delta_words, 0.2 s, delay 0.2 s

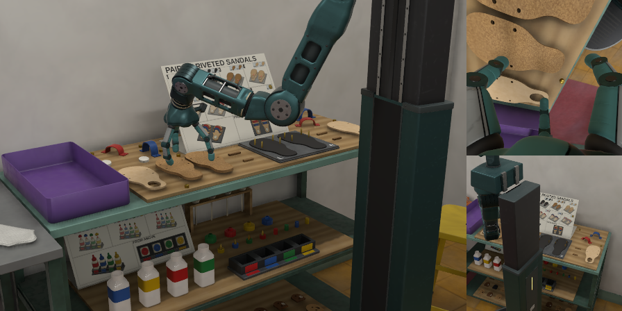R -148 551 1631, 0 100 0, 37 0 -93, 119, tips 0 -73 153, 70 40 152, -44 25 153. Base. Camera 636, 0 32 95, 100 1 0

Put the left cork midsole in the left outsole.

R left 23 down 11 away 69 cw 14 close 1i501500501m500500500 B500500500
